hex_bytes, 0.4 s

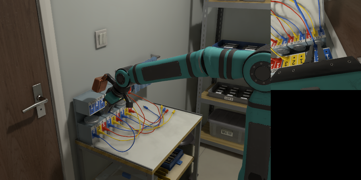R -144 578 1146, -45 84 30, -55 0 -83, 12. Base. Camera 769, -1 39 92, 100 2 0

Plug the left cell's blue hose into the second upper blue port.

72C7FD894800800800FEE800800800
